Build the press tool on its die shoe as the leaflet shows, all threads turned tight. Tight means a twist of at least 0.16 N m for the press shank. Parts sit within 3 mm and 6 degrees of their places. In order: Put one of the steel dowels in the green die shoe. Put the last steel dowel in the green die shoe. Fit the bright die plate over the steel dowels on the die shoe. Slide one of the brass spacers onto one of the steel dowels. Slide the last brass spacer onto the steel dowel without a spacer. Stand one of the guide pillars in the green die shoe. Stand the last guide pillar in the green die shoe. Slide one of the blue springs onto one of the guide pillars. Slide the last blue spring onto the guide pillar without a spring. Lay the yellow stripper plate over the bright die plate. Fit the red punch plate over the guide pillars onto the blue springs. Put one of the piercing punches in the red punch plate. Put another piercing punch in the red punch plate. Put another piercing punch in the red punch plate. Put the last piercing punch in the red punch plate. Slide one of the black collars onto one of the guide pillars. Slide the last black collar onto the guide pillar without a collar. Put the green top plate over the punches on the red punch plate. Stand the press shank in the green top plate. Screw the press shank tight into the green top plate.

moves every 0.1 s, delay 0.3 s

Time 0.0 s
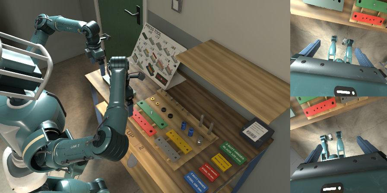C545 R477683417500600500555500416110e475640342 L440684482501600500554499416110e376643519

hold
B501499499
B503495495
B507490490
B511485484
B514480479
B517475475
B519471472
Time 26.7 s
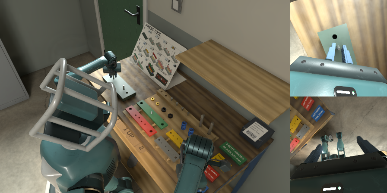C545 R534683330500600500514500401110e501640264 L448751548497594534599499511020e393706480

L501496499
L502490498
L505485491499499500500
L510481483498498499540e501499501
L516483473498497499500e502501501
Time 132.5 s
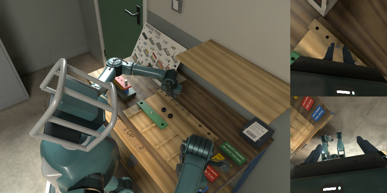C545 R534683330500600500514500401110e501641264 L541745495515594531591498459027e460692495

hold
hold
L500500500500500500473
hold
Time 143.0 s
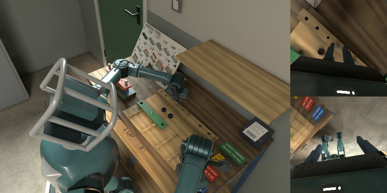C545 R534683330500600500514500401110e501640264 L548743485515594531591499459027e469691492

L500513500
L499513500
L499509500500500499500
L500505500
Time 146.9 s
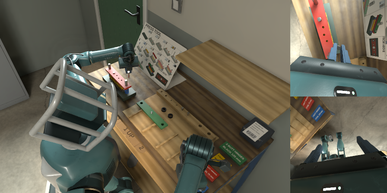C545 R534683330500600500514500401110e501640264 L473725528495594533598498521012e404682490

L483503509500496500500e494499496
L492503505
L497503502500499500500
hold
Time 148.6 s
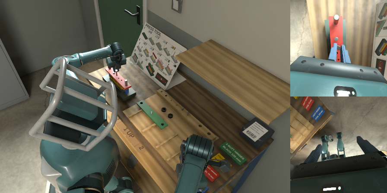C545 R534683330500600500514500401110e501640264 L455731538489594533593498536012e394683484

L500510500
L500507500
Le500503500
L500501500
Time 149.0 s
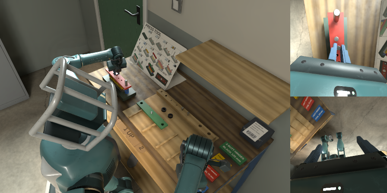C545 R534683330500600500514500401110e501640264 L455738538489594533593498536012e395682484

hold
hold
hold
L500501500500500500510
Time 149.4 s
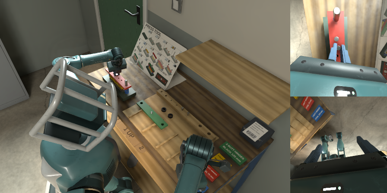C545 R534683330500600500514500401110e501641264 L455739538489594533593498536012e395683484

hold
hold
hold
hold
hold
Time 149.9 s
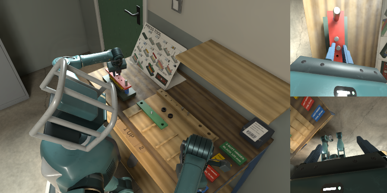C545 R534683330500600500514500401110e501641264 L455739538489594533593498536022e395683484

L500498500
L501494500
L503489498
L508486495500502500500
L515485491500504500500
L525486485500506500500
L534489479500507500505e518502511
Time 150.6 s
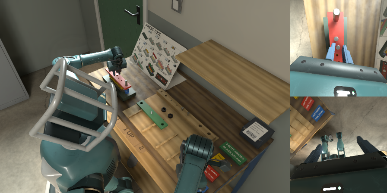C545 R534683331500600500514500401110e501641264 L456737537489594533593498536022e395683485

L541494474499509500500e522505513
L545498472500510500500
L546500472500510500500
L546500471500510500500
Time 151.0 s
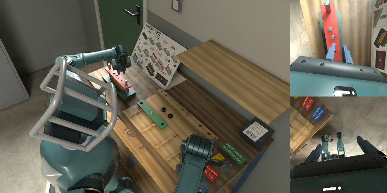C545 R534683330500600500514500401110e501640264 L465731531492594534596498528026e399683487

L546501471499511500500
L547501471500511500500
L546502471500511500500
L546503471500510500500
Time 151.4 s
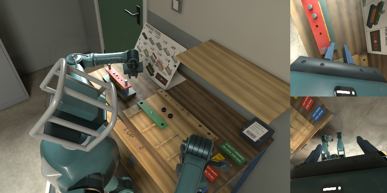C545 R534683330500600500514500401110e501640264 L484730520497594535599498514027e411683493

L547503471500510500500
L547504471500511500500
L546505471500511500500
L546505471499511500500
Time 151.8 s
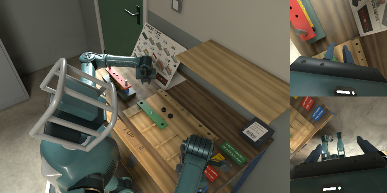C545 R534683330500600500514500401110e501640264 L504731507502594535600499498027e429685498

L546506471499510500500e545502494
L546506471500510499500e545501491
L546506471500511499500e544502488
L545507471500511500500e542502486
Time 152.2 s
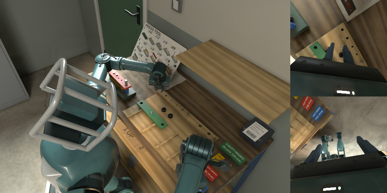C545 R534683331500600500514500401110e501640264 L524733495507594534598499482027e448687498

L540508474500509500500e537503485
L534508479500508499500
L523509485500506499500
L514510491500504500500
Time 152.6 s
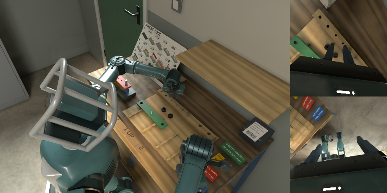C545 R534683330500600500514500401110e501641264 L543736483512594532595499468027e467688493

L507513495
L503514498
L500509500
L500503500
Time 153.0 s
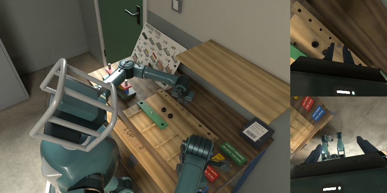C545 R534683330500600500514500401110e501641264 L554739476515594531591499459027e477689488

hold
L500500500
hold
L500502500
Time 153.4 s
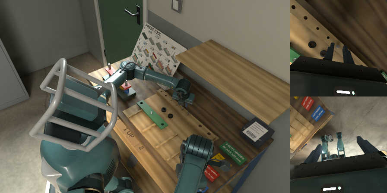C545 R534683331500600500514500401110e501641264 L555743475515594531591499459027e478691488

L500505500
L500510500
L500513500500500499500
L500512500
L499509501
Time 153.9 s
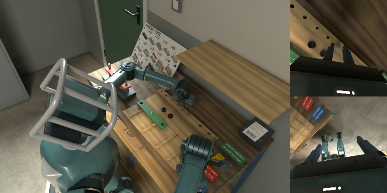C545 R534683330500600500514500401110e501641264 L555745475515594531591499459027e478691488

L500505500
hold
hold
L500500500500500500473
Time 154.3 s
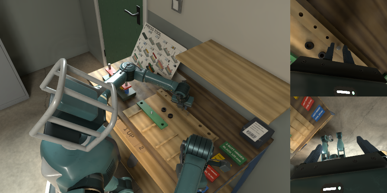C545 R534683330500600500514500401110e501641264 L555749475516594531591498459027e477693488

hold
hold
hold
hold
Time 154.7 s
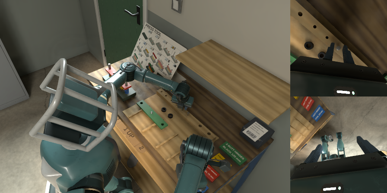C545 R534683330500600500514500401110e501641264 L555749475516594531591498459023e477693488

hold
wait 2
L500491500
L500482500
L499474501
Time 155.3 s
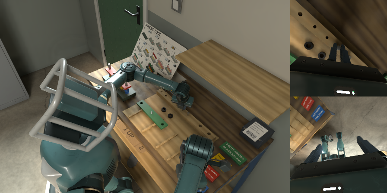C545 R534683330500600500514500401110e501641264 L555749475516594531591498459012e477693488

L497473502500499500500
L491477505500497500500
L483484510500496501500
L472487517500494501500
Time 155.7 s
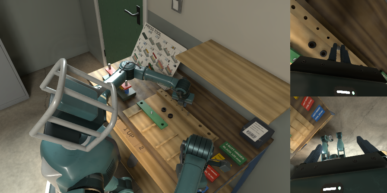C545 R534683330500600500514500401110e501641264 L555741475516594531591498459012e477691488

L463488522500491500500
L457488526500489500500
L453488528500489500500
L451489529500489500500
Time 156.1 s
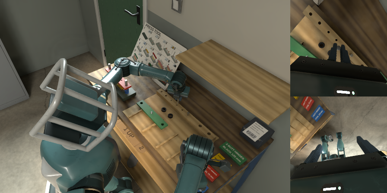C545 R534683330500600500514500401110e501641264 L546734481513594532594498466012e471688491

L451489529500488501500
L451490529500488501500
L451491529500488501500
L451493529500489500500
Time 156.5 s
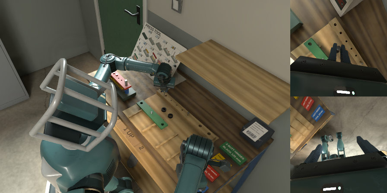C545 R534683331500600500514500401110e501641264 L526730492508594533598498482012e453686497

L451494528500489500500
L451495528500488501500
L451496529500488501500
L451498529500488500500e458500489
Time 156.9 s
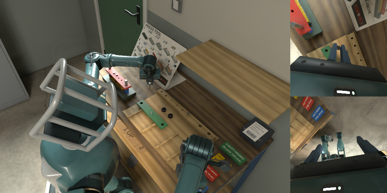C545 R534683331500600500514500401110e501641264 L505726505503594534600498498012e433685498

L451500529500489500500e461502487
L451500528500489500500e465503486
L452500528500489501500
L457501525501490500500
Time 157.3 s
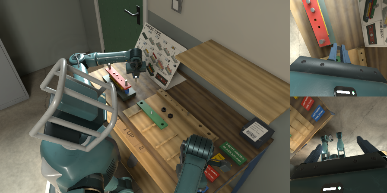C545 R534683330500600500514500401110e501641264 L484725517496594534599498516012e414684494

L463502521501491500500
L473503516500493501500
L483504510500496501500
L492504505
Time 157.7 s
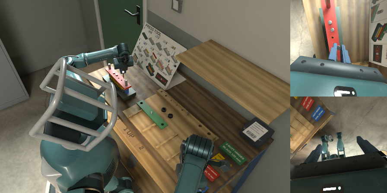C545 R534683331500600500514500401110e501640264 L465725528491594533595498530012e400684488

L497503502
hold
hold
hold
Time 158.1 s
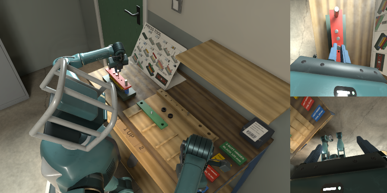C545 R534683330500600500514500401110e501640264 L458727532489594533594499535012e396684485

L500501499500499499500
L500502499
L500504499500499499500
L500506499
L500509499500500499500e498504499
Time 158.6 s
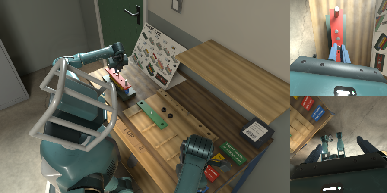C545 R534683330500600500514500401110e501640264 L458727531489594533593498536012e395684485

L500513500e498504499
L500516500e500502500
L500517500e500501500
L500516500
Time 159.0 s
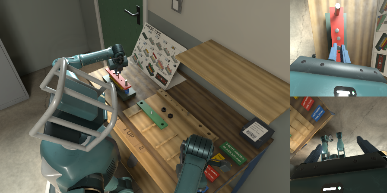C545 R534683330500600500514500401110e501640264 L458730531490594533593497536012e395684485

L500513500
L500508500
L500505500
hold
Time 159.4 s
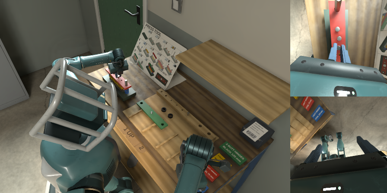C545 R534683330500600500514500401110e501641264 L458737531490594533593497536012e394685484

hold
hold
L500501500500500500510
hold
hold
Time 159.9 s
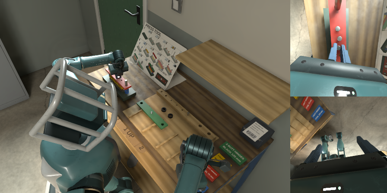C545 R534683330500600500514500401110e501641264 L458739531490594533593497536012e394685484

L500500500
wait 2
L501495500
L501486500
L505478497500501500500
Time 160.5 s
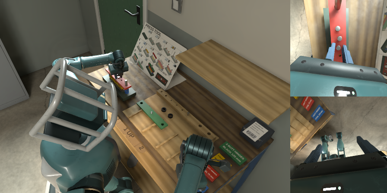C545 R534683330500600500514500401110e501641264 L458739531490594533593497536022e394685484

L512475492500503500500
L522477486500505500500e514502509
L532480480500507501500e520504512
L540486476500509500505
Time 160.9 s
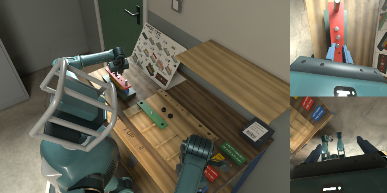C545 R534683330500600500514500401110e501641264 L460732530491594533593497535022e395684485

L545494472500510500500
L547498470500510500500
L548500470500510501500
L548501470500510500500
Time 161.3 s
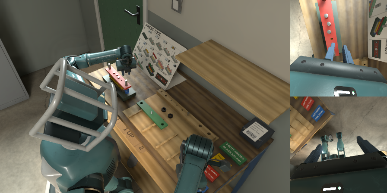C545 R534683330500600500514500401110e501640264 L474725522494594534597497525027e402685489

L547503470499510500500
L547504470499511500500
L548505470500511500500
L548506470500511500500
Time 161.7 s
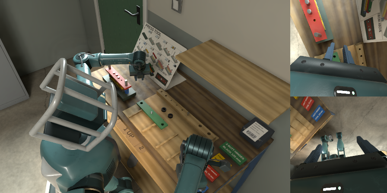C545 R534683331500600500514500401110e501640264 L494725509499594535599498510027e419684496

L548507470500510500500
L548509470500510500500e548502497
L548510469500511500500e548501494
L547510469500511499500e546501490
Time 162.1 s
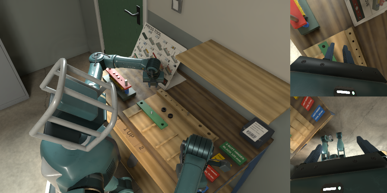C545 R534683330500600500514500401110e501640264 L514727496503594534600499494027e438685498

L547509470500511499500
L548510470500511500500
L547511469500510500500
L544510471500510499500
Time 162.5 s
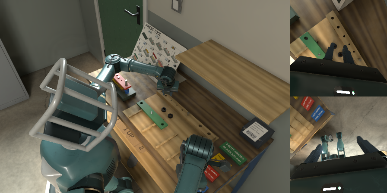C545 R534683330500600500514500401110e501641264 L535731483508594533598498479027e459686496

L539509475500509499500
L531509480500507500500
L522508486500505500500
L512511493
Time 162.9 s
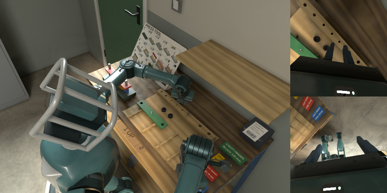C545 R534683330500600500514500401110e501640264 L554736471513594531594499465027e478688488

L505516497
L501515500
L500507500
hold
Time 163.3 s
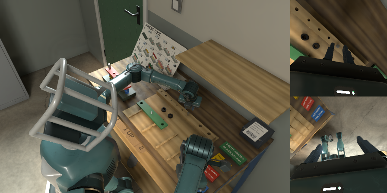C545 R534683330500600500514500401110e501640264 L562740466515594531592499460027e486690482

hold
hold
L500502500500501500500
L500505500
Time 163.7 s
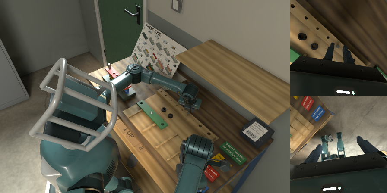C545 R534683330500600500514500401110e501640264 L562743465515594531592499460027e487691482

L499510501
L499514501
L500513500
L500509499
L500505499
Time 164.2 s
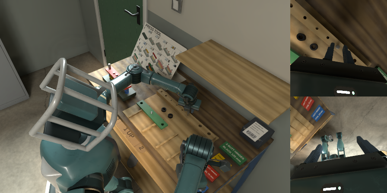C545 R534683330500600500514500401110e501640264 L562745466515594531591499459027e486692482

L500502500
hold
L500499500500500500473
hold
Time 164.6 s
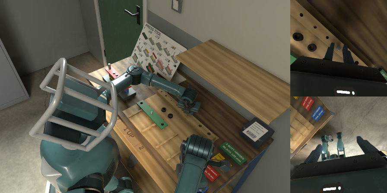C545 R534683330500600500514500401110e501640264 L562749466515594531591499459027e486694482

L500500500
hold
hold
hold
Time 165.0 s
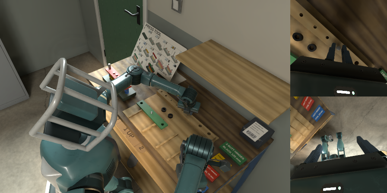C545 R534683330500600500514500401110e501640264 L562749466515594531591499459016e486694482

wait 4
L500501500
hold
hold
L500495500
L500488500
L501477500
L500472500
L497474502500499500500
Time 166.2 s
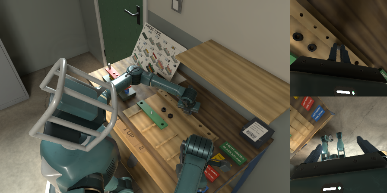C545 R534683331500600500514500401110e501640264 L562749466515594531591499459012e486694482

L492481504
L483484508500497500500
L474485512500495500500
L464484517500492500500
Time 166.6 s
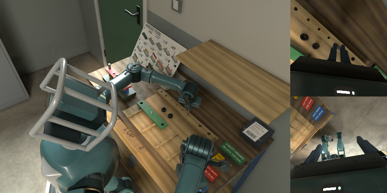C545 R534683330500600500514500401110e501640264 L561739466515594531591499459012e486690482

L457484520500491500500
L453485523500490501500
L453485524500490501500
L453485525500489501500
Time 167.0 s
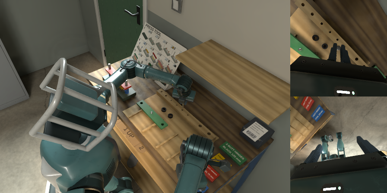C545 R534683330500600500514500401110e501640264 L551732471513594532594498466012e477687488

L453486525500490500500
L454486526500490500500
L454487527500490501500
L455488527500489501500
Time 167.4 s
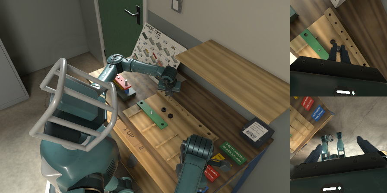C545 R534683330500600500514500401110e501640264 L531726480508594533598498480012e460685495

L456489527500489501500
L457490527500490500500
L458491528500490500500
L459492528500490500500e461502495
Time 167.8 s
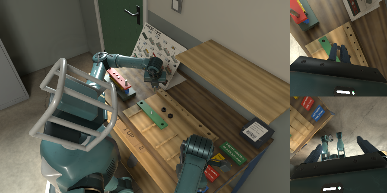C545 R534683330500600500514500401110e501640264 L512720492503594534600499494012e441684498

L459493529500490500500e464504493
L459495529500490501500
L460497530500490501500e465497488
L462499530500490500500e467490487
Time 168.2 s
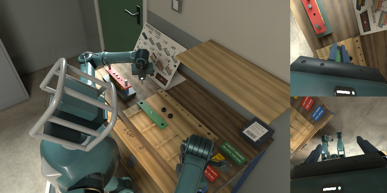C545 R534683330500600500514500401110e501641264 L494716503499594534600498509012e423684497

L463500529500490500500e467482485
L467505527501491500500e472478485
L472511523501493500500e478484487
L480519517500495500500
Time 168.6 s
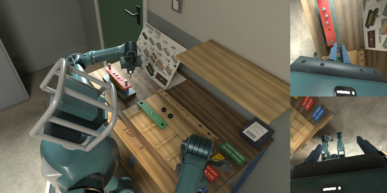C545 R534683331500600500514500401110e501640264 L477715516493594533597499524012e408683492

L487525511500497500500
L494523505500498500500
L498517501
L500509500
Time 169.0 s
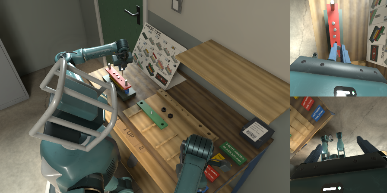C545 R534683330500600500514500401110e501640264 L465719525490594532594498534012e399677487

hold
hold
hold
hold
